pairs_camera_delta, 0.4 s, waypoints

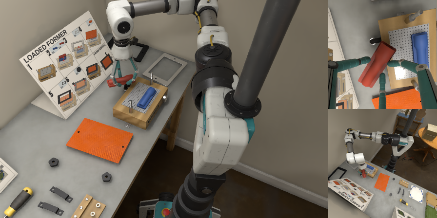R -177 -118 1166, -9 65 75, 42 71 -57, 40, tips 0 -39 199, 17 11 199, -18 11 198. Base. Camera 930, 9 -65 -75

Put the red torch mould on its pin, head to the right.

position x=+63 y=+28 z=+2 rotation rx=+3.2 ry=-23.8 rz=-27.6 grip=-16 thumb thumb_x=+0 thumb_y=+13 thumb_z=-2 index index_x=-2 index_y=-10 index_z=-2 middle middle_x=+1 middle_y=-7 middle_z=-1 | base forward=+0 left=+0 turn_left=+0.0
